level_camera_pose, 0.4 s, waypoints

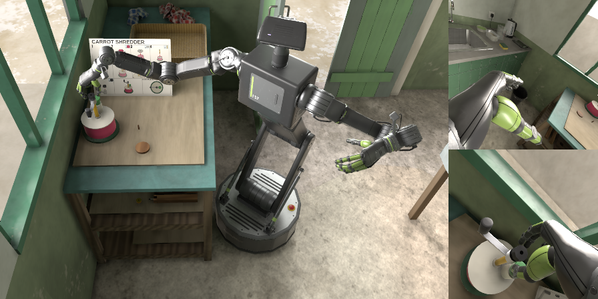R -573 1324 1428, 0 100 -1, -97 0 -22, 42, tips 15 19 125, 24 75 125, 6 75 125, -10 40 66, -22 39 60. L 460 1118 941, -75 50 43, 49 -1 87, 96, tips 15 12 123, 21 -106 124, 4 -106 125, -13 -107 122, -28 -104 102. Base. Camera 1575, 2 77 64, 100 -3 0
R357831607500600499403500478042t500500500i500500500m500500500r500500500l500500500 L615780485425550543549499587096t500500500i500500500m500500500r500500500l500500500 B500500500

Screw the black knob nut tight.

R357831606500600499403499478042m500499500
